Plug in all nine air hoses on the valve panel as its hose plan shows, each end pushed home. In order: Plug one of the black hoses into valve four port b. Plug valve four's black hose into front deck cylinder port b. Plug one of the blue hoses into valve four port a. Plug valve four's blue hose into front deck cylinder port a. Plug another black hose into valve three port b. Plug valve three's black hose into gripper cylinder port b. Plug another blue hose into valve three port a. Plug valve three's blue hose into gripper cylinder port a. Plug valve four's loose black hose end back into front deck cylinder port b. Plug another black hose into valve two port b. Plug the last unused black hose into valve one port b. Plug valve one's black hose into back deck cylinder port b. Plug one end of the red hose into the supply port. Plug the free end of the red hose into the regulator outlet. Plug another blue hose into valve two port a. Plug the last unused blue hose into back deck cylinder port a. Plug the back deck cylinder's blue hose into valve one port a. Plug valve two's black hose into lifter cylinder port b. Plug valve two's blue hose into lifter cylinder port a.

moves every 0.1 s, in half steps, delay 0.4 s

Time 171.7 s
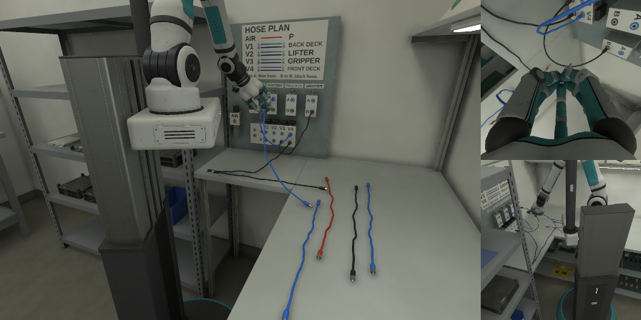C522 R520555531558575530581448474010t500487646i512496647m508510646r493512646l488496646e466424458

R525568566503506482500
R551558565508510483500
R568548563511514486500i499501499
R573544559514516488500r500484493
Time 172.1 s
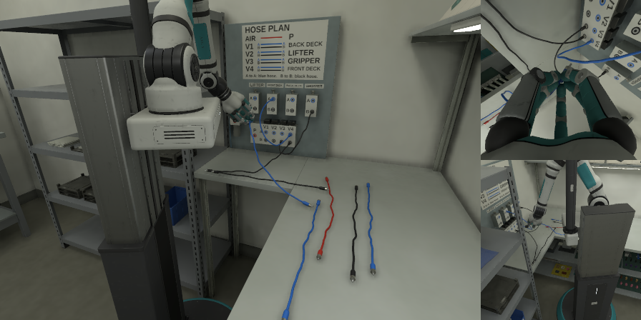C522 R506570540564572529577437487010t500487646i512496647m508510646r492512647l488496646e462436480

R573542559517514488500i499501500l505511496
R574540558517514488500
R575538553518514489500r500484493
R571534548520512490500
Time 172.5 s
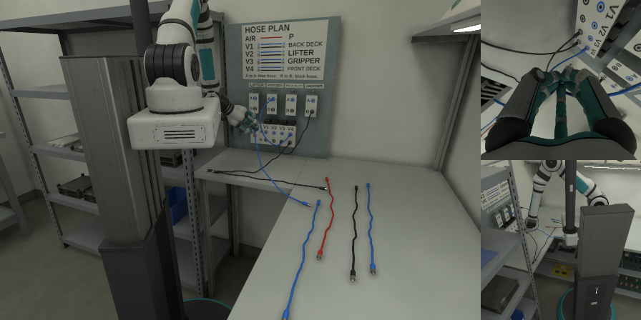C522 R516582553573563527568430478010t500487646i512496647m508510646r492512647l488496646e465449494

R566528539518510493500
R551520528514508495500l505512495
R536510522510504497500i500500499r500483492
R521504516506500499500
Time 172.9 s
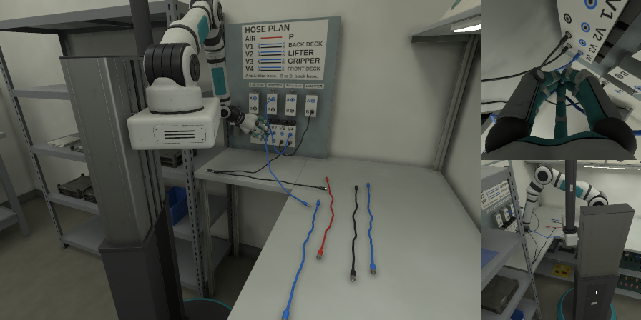C522 R532591567581553525558428462010t500487646i512496647m508510646r492511647l488496647e472467505

R512498511503500500500
hold
R502498501
Ri499500500
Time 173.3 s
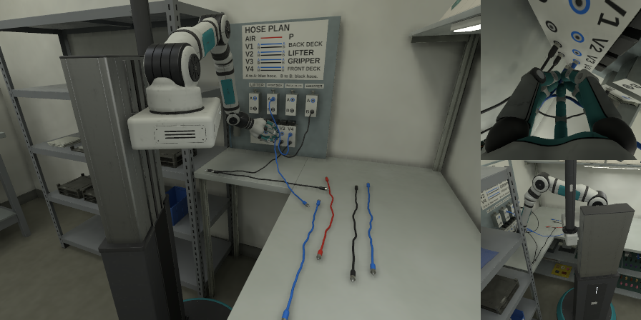C522 R543597574585547524553430451010t500487646i512496647m508510646r492511647l488496647e477479509

hold
Rr500483491
Ri499500500
hold
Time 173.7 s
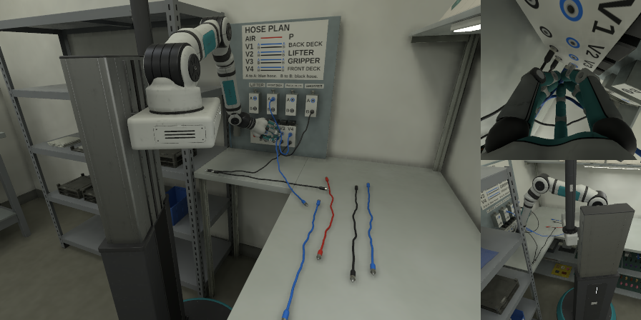C522 R545597576585547525552431450010t500487646i513496646m508510646r492511647l488496647e478480509

hold
hold
R501496498r500483491
hold
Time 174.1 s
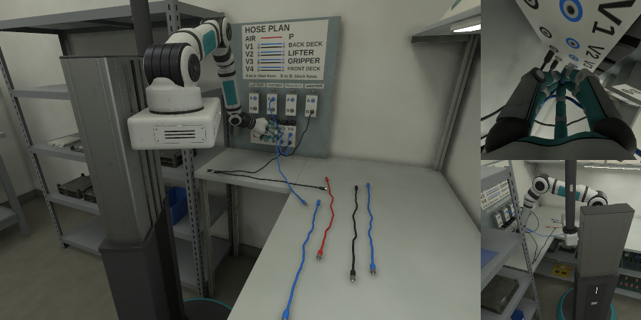C522 R545597576585547525552431450010t500487646i512496647m508510646r492511647l488496647e478480509

hold
hold
R503500502500496500500
R508500506500492500500
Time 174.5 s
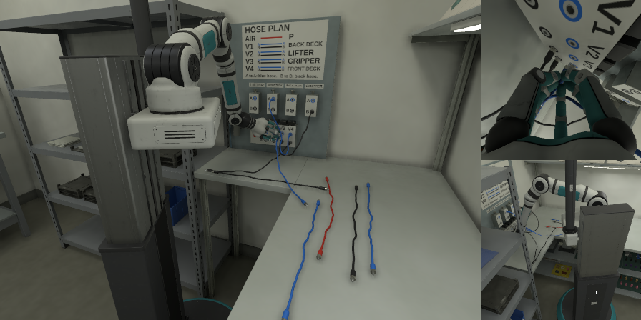C522 R545597576585547525552431450010t500487646i512496647m508510646r492511647l488496647e478480509

R506498505500494500500i499501500
R502498504
R502498504r500482491
R502498504
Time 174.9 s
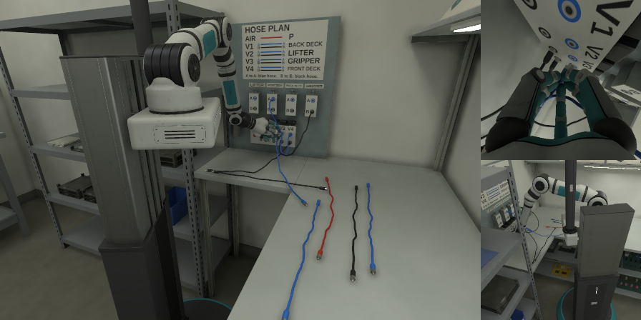C522 R546597577584547527553431452010t500487646i512496647m508510646r492511647l488496647e479480509

R502498504
R502496504503498500500
R502496501508488496500
R501498498514480495500i500500499
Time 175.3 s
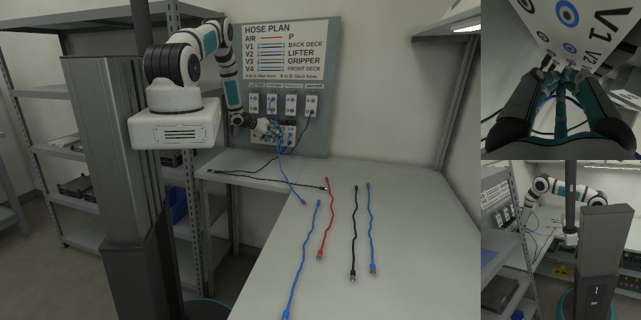C522 R547597578584547528554431453010t500487646i512496647m508510646r492511647l488496647e480481509

R502498497518476493500r502483490
R502496497519474492500
R500498497518474493500
R500498497518474493500r503483490
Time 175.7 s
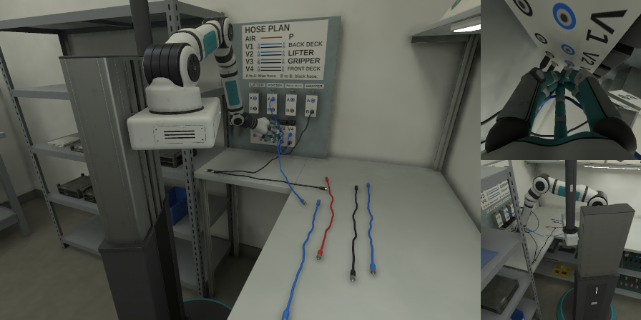C522 R547597579583544534556431453010t500487646i512496647m508511646r491510647l487496647e481480508

R501498498519472492500
R501498498519472492500
R501498498519474492500r503483491l506513495
R502498501518476493500
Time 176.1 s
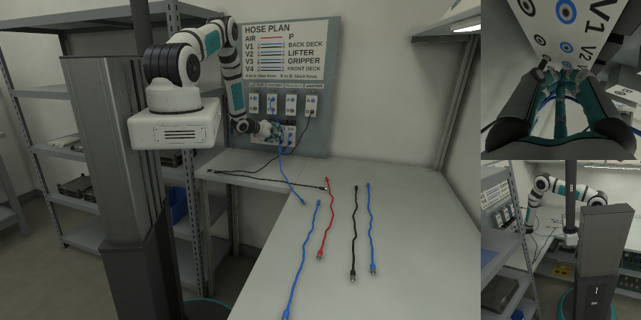C522 R547597578577535554561435455010t500487646i512496646m508511646r491510647l487496647e486481507

R500498503512484497500r504484491
R500496503
hold
R499494504501498498500
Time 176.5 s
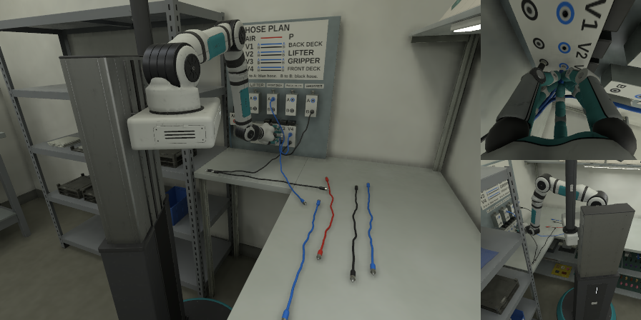C522 R546597578567523571566437459010t500487646i512496646m508511646r492510646l488496646e493486505

hold
hold
hold
R504494508
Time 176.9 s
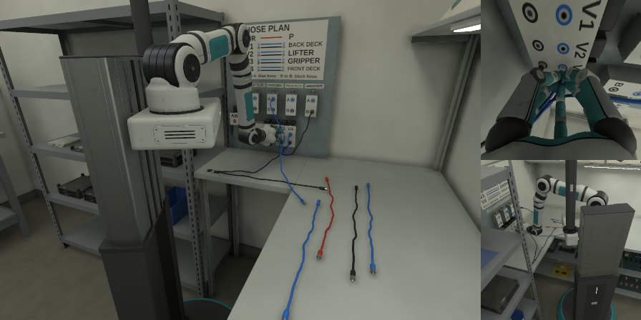C522 R546597578564520575567438460010t500487646i512496646m508511646r492510646l488496646e494486505

R506492515
R507490518r504484492l505512496
R507492520
R508492523r504485492
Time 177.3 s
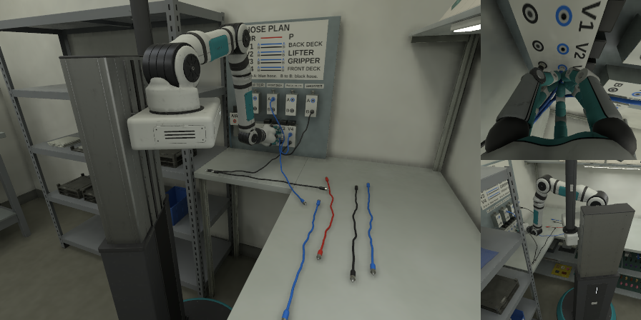C522 R546597578563520575567437460010t500487646i512496646m508511646r492510646l488496646e494486505

R508492526
hold
R506490519
hold
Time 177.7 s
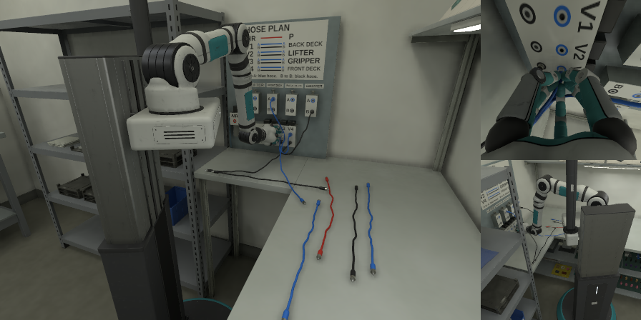C522 R547596579564520574567437460010t500487646i512496646m508510646r492510646l488496646e494487505

R506490519504496498500r505485492
hold
hold
R505492514
